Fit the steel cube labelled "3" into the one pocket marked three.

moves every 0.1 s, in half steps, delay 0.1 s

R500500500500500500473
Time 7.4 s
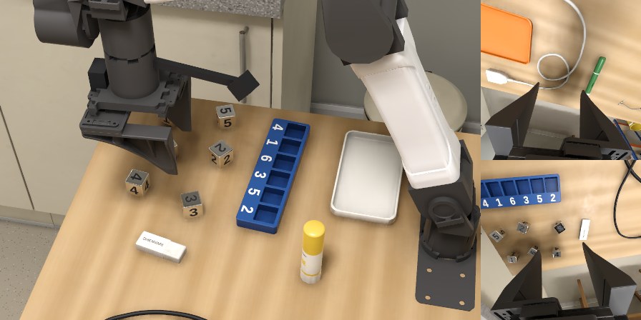C547 R477678418500600498480498402075 L449679275501600502481502402075

R494504503501520504500
R487512507506550511500
R485524507509578514500
R489534509510596515500
R489530509510604515500
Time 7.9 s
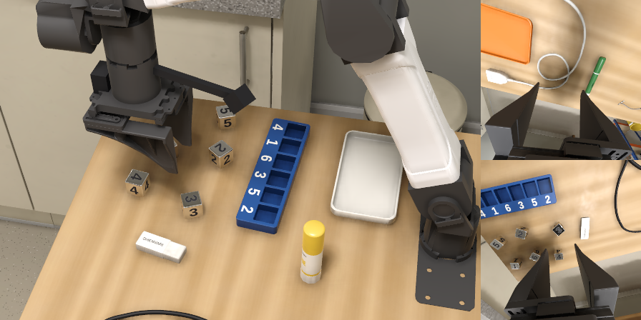C547 R478682417501600499459499409048 L449679275501600502481502402075

R486524509510606518500
R483520509510606518500
R482522510510606518500
R485524513510602515500
R485526516510596515500
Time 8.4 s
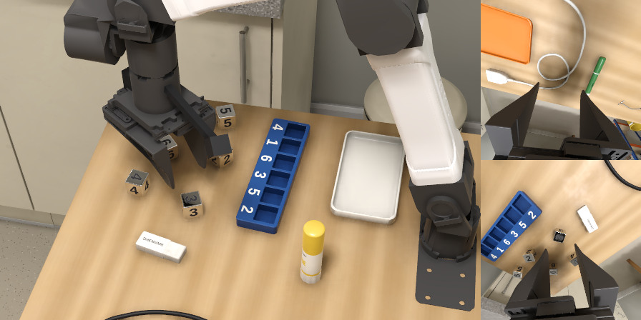C547 R478689417498600503417500444048 L449679275501600502481502402075

R488524516510582513500
R492520517509568511500
R493514516509552511500
R493508516507538510500
R495502514
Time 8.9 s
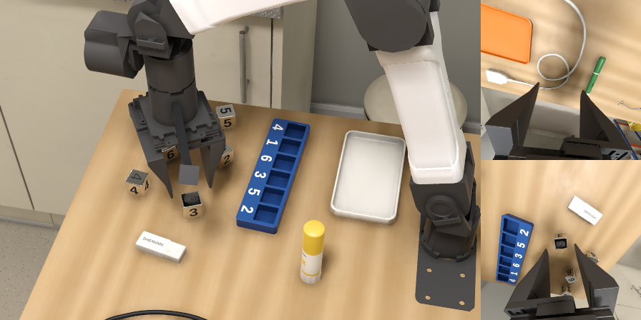C547 R479695417500600505403501476048 L449679275501600502481502402075

R495498514507518510500
hold
R496492513507510507500
R497490511
R497490509506506506500
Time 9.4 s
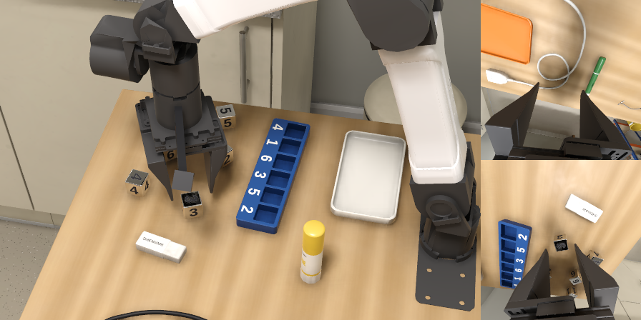C547 R479696417499600505402500482048 L449679275501600502481502402075

hold
R497490509504504504500
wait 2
R494512506506504503500
R494534503506502500489
R496544501
R501548501506502497500
R504544501504502496500
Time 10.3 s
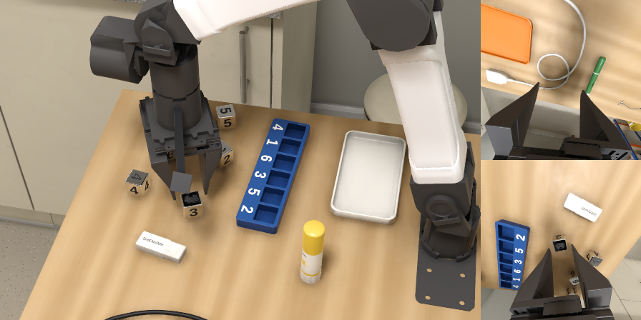C547 R479698417498600506402499482037 L449679275501600502481502402075

R503536500
R503530500
hold
hold
R503522500503502494463
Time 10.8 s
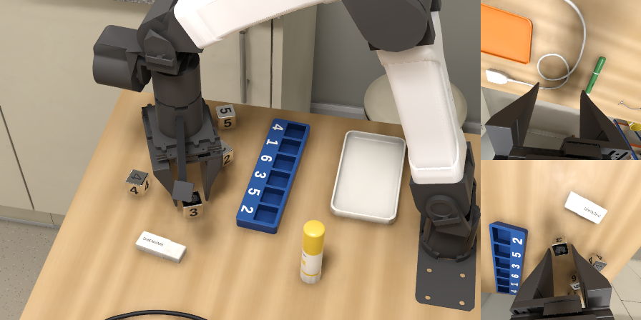C547 R479701417498600507402499482037 L449679275501600502481502402075

hold
hold
hold
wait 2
R516480510503514497500
R531446519504528499500
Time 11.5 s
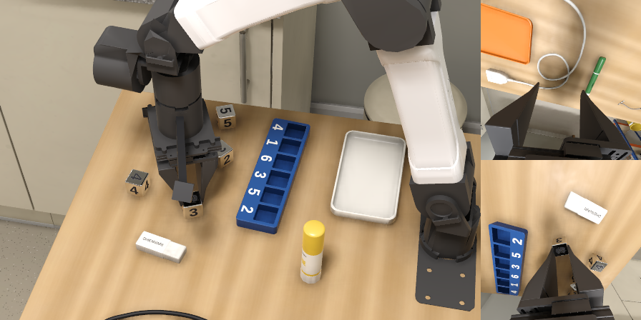C547 R479701417498600507402499482024 L449679275501600502481502402075

R560432527504542499500
R587426531504552499500
R607438536506558500500
R617464535503558497500
R611490535503554497500
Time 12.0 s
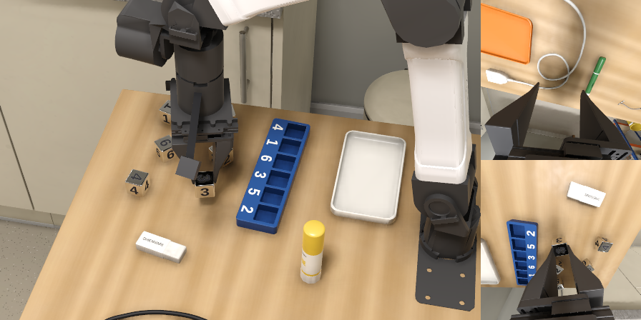C547 R488691422497600508400497504024 L449679275501600502481502402075

R595504540504548501500
R583510535506536503500
R570514531507526504500
R550514526507516504500
R533514521507510504500
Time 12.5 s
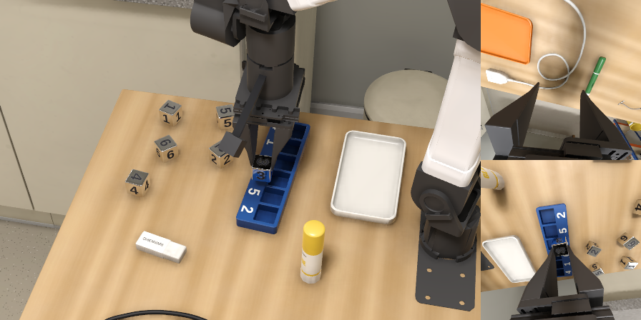C547 R505692427501600508404499529024 L449679275501600502481502402075

R520512517507506504500
R510510513
R507508510506500503500
hold
R503502508504500501500
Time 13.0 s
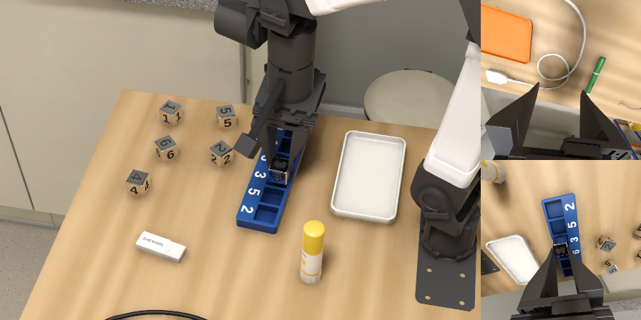C547 R509695428502600508405499533024 L449679275501600502481502402075

R502500507
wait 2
R497506506500500503500
R493510504497500503500
R493516504496500501500
R497520503
R497522500
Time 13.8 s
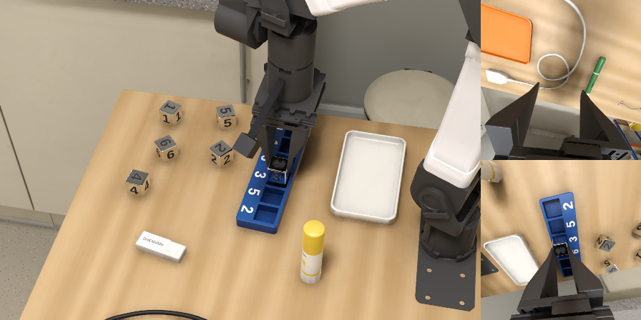C547 R508695429501600507406499533024 L449679275501600502481502402075

R499522499
R500524497
R499528496
R499530496
R499530496
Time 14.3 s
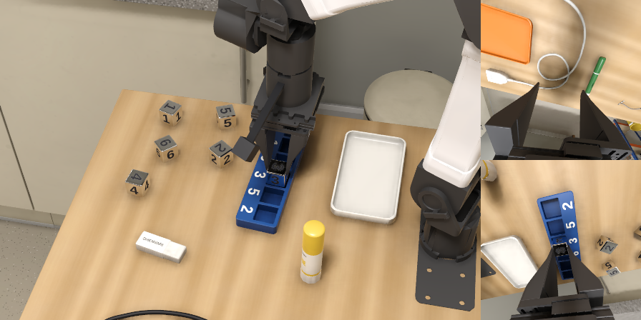C547 R508698429501600507406499533024 L449679275501600502481502402075

R501526496496498501500
R503524494494498500500
hold
R503516494
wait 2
R503516494494498500510
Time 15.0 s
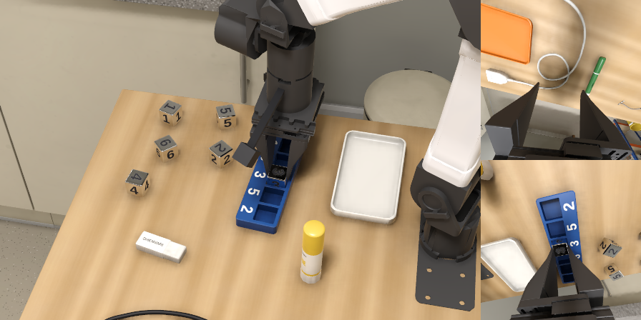C547 R508699429501600507406499533024 L449679275501600502481502402075

hold
hold
hold
R508492491494500497500
R518454487496500493500
R524418484
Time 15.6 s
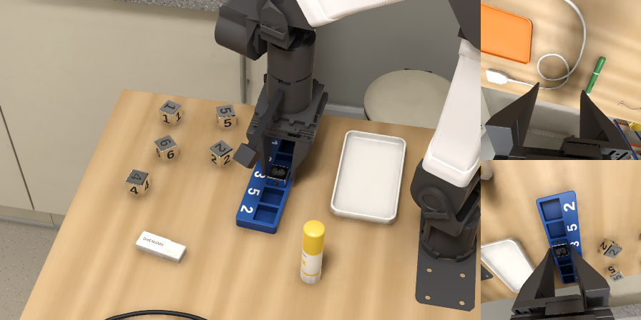C547 R509700429501600507406499533034 L449679275501600502481502402075

R518384487
R506368494500500503540
R500374497501500504540
R501398496500500503530
R504426493499500501500
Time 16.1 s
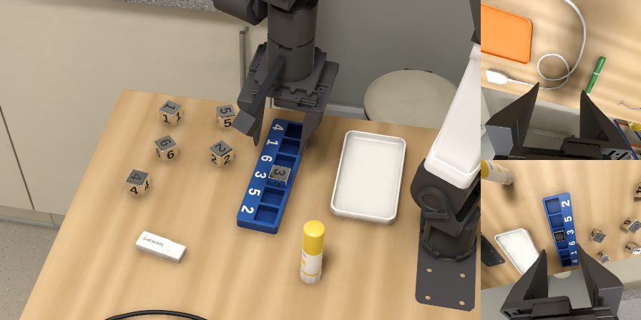C547 R508682429500600508406497533074 L449679275501600502481502402075

R507448493499500501500
R507466493
hold
hold
R500480497
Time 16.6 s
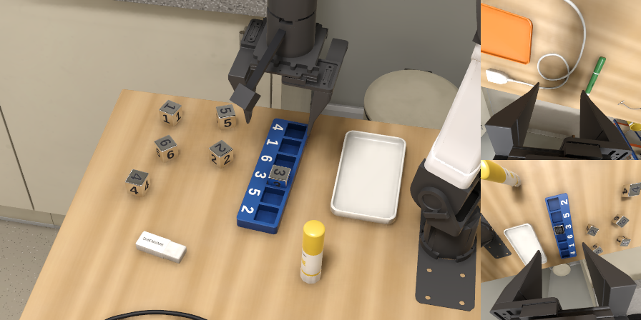C547 R508677428501600507406499533075 L449679275501600502481502402075

hold
hold
hold
hold
hold
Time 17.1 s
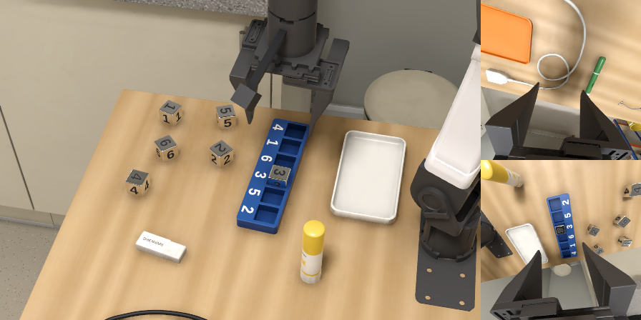C547 R509676428502600507406499533075 L449679275501600502481502402075

hold
hold
hold
hold
hold
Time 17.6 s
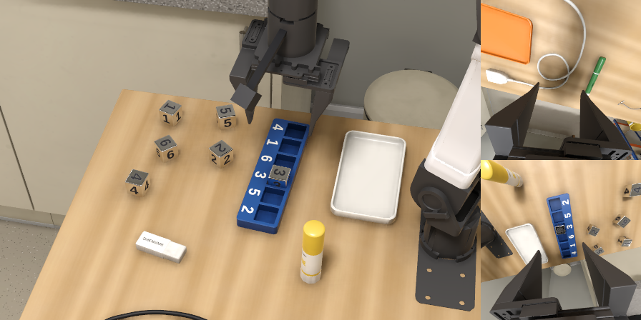C547 R509676428502600507406499533075 L449679275501600502481502402075

done
